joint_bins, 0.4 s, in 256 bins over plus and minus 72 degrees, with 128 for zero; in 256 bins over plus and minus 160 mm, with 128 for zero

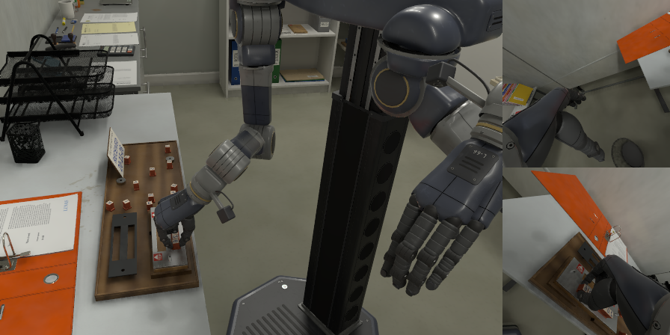R joints -66 8 25 99 -40 -93 49, 398 -65 795, -7 -18 -98, 94 -34 0, 3, tips 16 33 125, 16 58 126, 7 44 66, -10 42 59, -21 41 53. L joints -87 -67 146 114 81 -112 3, 322 430 1111, 0 0 -100, -100 0 0, 96, tips 15 12 123, 21 -106 124, 4 -106 125, -13 -107 122, -28 -104 102. Torso joints 576. Base. Camera 724 607 1461, -52 -66 -54, -80 60 4

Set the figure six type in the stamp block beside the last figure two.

128 128 128 128 128 128 128 27 128 122 128 127 134 128 128 128 128 128 128 128 128 128 128 128 128 128 128 128 128 128 255 128 128 128 128 128 128 128 128 128 128 128 128 128 128 128 128 128 128 128
